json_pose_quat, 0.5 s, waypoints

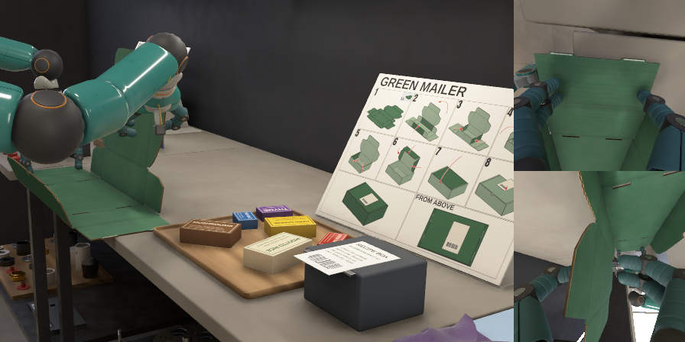R 587 -85 157, 18 74 -65, -97 24 0, 45, tips 0 -32 130, 12 30 131, -12 30 131. L 518 299 19, -1 -8 -100, 100 0 -1, 101, tips 0 60 145, 12 -58 146, -12 -58 147. Base. Camera 46 -1297 385, 53 81 -23, 84 -54 1
{"right": {"position": [0.587, -0.085, 0.157], "rotation": [0.330, -0.562, 0.713, 0.258], "gripper": 0.045, "thumb": [0.000, -0.032, 0.130], "index": [0.012, 0.030, 0.131], "middle": [-0.012, 0.030, 0.131]}, "left": {"position": [0.518, 0.299, 0.019], "rotation": [0.023, 0.708, 0.705, -0.033], "gripper": 0.101, "thumb": [0.000, 0.060, 0.145], "index": [0.012, -0.058, 0.146], "middle": [-0.012, -0.058, 0.147]}, "base": [0.000, 0.000, 0.000]}

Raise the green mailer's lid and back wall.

{"right": {"position": [0.645, -0.138, 0.125], "rotation": [0.281, -0.474, 0.786, 0.279], "thumb": [0.000, -0.031, 0.129]}, "left": {"position": [0.514, 0.295, 0.046], "rotation": [0.021, 0.706, 0.707, -0.039], "gripper": 0.123, "thumb": [0.000, 0.071, 0.145], "index": [0.012, -0.070, 0.147], "middle": [-0.012, -0.065, 0.147]}}
